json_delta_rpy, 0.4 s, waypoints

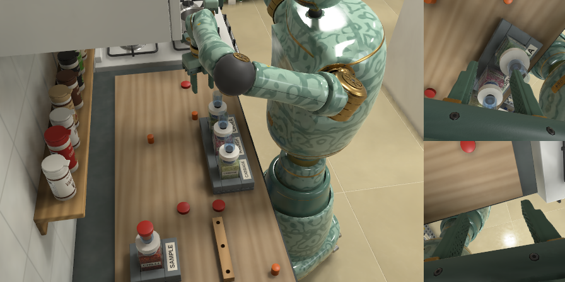R 301 -339 243, 1 0 -100, -8 -100 0, 70. L 376 -12 226, 0 1 -100, -96 -28 0, 44. Base. Camera 517 1011 1037, -11 -69 -71, -99 16 0

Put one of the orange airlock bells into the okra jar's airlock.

{"right": {"position": {"x": 0.2, "y": -0.2, "z": -0.1}, "rotation": {"roll": 0.1, "pitch": 0.1, "yaw": -0.1}}, "left": {"position": {"x": 142.8, "y": -3.1, "z": -88.9}, "rotation": {"roll": 0.1, "pitch": -0.1, "yaw": 0.0}}, "base": {"forward": 0.1, "left": 0.1, "turn_left": 0.0}}
